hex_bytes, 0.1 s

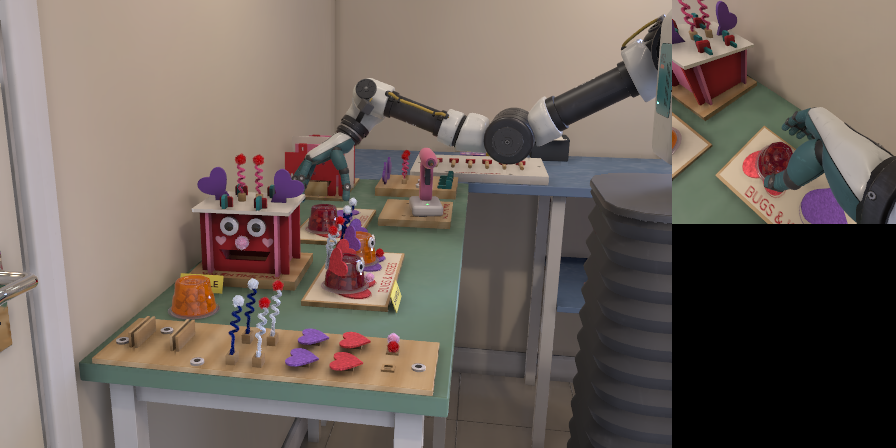R -25 347 1487, 2 94 -34, -100 0 -5, 78, tips 15 0 125, 21 93 125, 4 93 125, -13 93 122, -28 95 107. Base. Camera 434, 0 27 96, 100 0 0

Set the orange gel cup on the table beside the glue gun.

7E27F77A77D773A7F43058008008008008008008008008008008008007FE7F37FF800800800
